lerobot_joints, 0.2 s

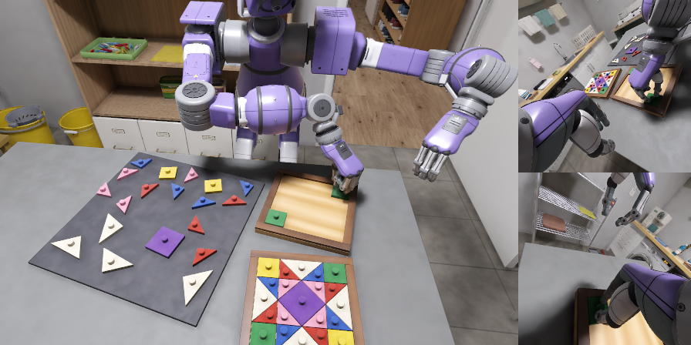R joints 114 -5 -91 96 51 -70 60, 416 239 40, 1 0 -100, 68 73 0, 7, tips 15 29 125, 15 60 126, 7 44 66, -10 42 59. L joints 31 82 20 102 104 -78 -29, 446 404 150, 0 0 -100, -76 65 0, 25, tips 15 -27 124, 21 -67 125, 4 -67 125, -12 -67 122. Torso joints 366. Base. Camera 1040 86 638, -74 -8 -67, -11 99 1
{"right_j1.pos": 113.5, "right_j2.pos": -5.1, "right_j3.pos": -91.2, "right_j4.pos": 96.2, "right_j5.pos": 50.8, "right_j6.pos": -69.7, "right_j7.pos": 60.0, "right_grip.pos": 8, "right_thumb_x.pos": 15.1, "right_thumb_y.pos": 29.4, "right_thumb_z.pos": 124.7, "right_index_x.pos": 15.4, "right_index_y.pos": 59.9, "right_index_z.pos": 126.5, "right_middle_x.pos": 6.7, "right_middle_y.pos": 43.5, "right_middle_z.pos": 66.3, "right_ring_x.pos": -10.0, "right_ring_y.pos": 41.5, "right_ring_z.pos": 59.1, "left_j1.pos": 31.2, "left_j2.pos": 81.8, "left_j3.pos": 19.7, "left_j4.pos": 102.5, "left_j5.pos": 104.0, "left_j6.pos": -78.4, "left_j7.pos": -28.8, "left_grip.pos": 26, "left_thumb_x.pos": 15.0, "left_thumb_y.pos": -26.8, "left_thumb_z.pos": 124.5, "left_index_x.pos": 21.0, "left_index_y.pos": -66.9, "left_index_z.pos": 125.5, "left_middle_x.pos": 4.1, "left_middle_y.pos": -67.0, "left_middle_z.pos": 125.2, "left_ring_x.pos": -12.4, "left_ring_y.pos": -67.1, "left_ring_z.pos": 121.6, "t1.pos": 365.5, "forward.pos": 0.0, "left.pos": 0.0, "turn_left.pos": 0.0}

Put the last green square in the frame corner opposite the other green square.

{"right_j1.pos": 113.9, "right_j2.pos": -5.1, "right_j3.pos": -90.8, "right_j4.pos": 96.3, "right_j5.pos": 51.2, "right_j6.pos": -70.0, "right_j7.pos": 59.9, "right_grip.pos": 17, "right_thumb_x.pos": 15.1, "right_thumb_y.pos": 25.6, "right_thumb_z.pos": 124.7, "right_index_x.pos": 15.0, "right_index_y.pos": 68.3, "right_index_z.pos": 125.4, "right_middle_x.pos": 6.8, "right_middle_y.pos": 43.5, "right_middle_z.pos": 68.2, "right_ring_x.pos": -10.0, "right_ring_y.pos": 40.4, "right_ring_z.pos": 64.3, "left_j1.pos": 31.2, "left_j2.pos": 81.8, "left_j3.pos": 19.7, "left_j4.pos": 102.5, "left_j5.pos": 104.0, "left_j6.pos": -78.4, "left_j7.pos": -28.7, "left_grip.pos": 26, "left_thumb_x.pos": 15.2, "left_thumb_y.pos": -26.8, "left_thumb_z.pos": 124.5, "left_index_x.pos": 20.9, "left_index_y.pos": -67.0, "left_index_z.pos": 124.6, "left_middle_x.pos": 4.1, "left_middle_y.pos": -66.5, "left_middle_z.pos": 125.4, "left_ring_x.pos": -12.5, "left_ring_y.pos": -67.0, "left_ring_z.pos": 121.7, "t1.pos": 365.5, "forward.pos": -0.1, "left.pos": -0.2, "turn_left.pos": 0.0}
